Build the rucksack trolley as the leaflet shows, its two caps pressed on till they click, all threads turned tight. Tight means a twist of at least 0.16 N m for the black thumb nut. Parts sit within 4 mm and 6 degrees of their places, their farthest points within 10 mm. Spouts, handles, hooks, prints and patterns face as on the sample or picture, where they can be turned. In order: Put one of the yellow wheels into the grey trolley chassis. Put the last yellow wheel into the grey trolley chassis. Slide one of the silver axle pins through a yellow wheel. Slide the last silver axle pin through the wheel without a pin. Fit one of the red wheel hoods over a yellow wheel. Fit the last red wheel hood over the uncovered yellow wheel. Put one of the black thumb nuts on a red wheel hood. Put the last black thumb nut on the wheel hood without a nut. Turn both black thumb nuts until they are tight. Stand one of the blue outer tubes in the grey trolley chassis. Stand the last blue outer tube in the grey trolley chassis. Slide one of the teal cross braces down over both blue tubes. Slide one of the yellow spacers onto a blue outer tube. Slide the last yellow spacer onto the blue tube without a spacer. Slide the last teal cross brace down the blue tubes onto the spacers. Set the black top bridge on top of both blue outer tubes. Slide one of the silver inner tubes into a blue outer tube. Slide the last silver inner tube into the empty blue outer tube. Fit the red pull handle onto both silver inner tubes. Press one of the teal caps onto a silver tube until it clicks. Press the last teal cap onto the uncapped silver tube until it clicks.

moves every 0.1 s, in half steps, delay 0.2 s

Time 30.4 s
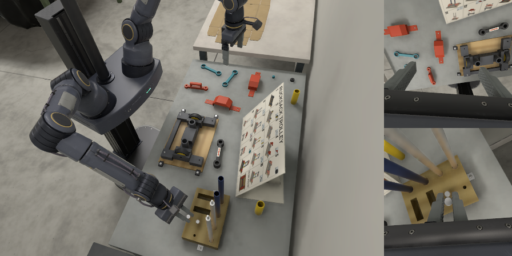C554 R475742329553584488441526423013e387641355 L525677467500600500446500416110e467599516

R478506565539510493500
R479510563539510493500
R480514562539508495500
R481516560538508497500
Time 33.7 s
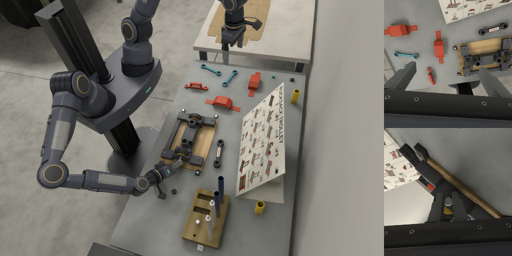C554 R462766399563541565432571521013e362696351 L525677467500600500446500416110e467598516

hold
hold
R501500503501500498516
hold
hold
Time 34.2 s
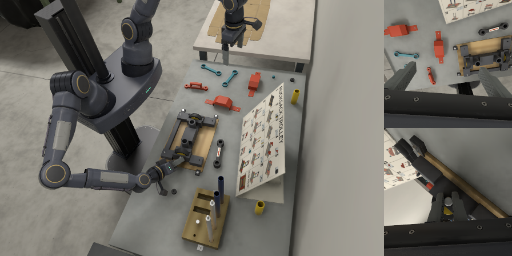C554 R463766400563541566432571521013e363697351 L525677466500600500446500416110e467598516

hold
R499498502
R499498502
hold
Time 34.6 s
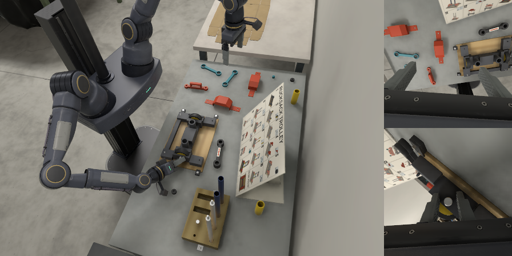C554 R463766400563541566433571521029e362697352 L525677466500600500446500416110e467598516

hold
R486488488500500500504
R472478472499502502500
R465468453504508506500e460464491
R469462442508514511500e462458492
R478460428511522517500e468454493
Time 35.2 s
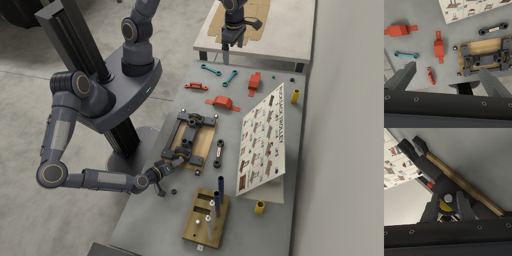C554 R460763397564541565432570522029e358693351 L525677467500600500446500416110e467599516

R486462421515526519500e481448493
R494472423517528520500e492456494
R500476421517528520500e491460495
R503478423517530520500e497466496
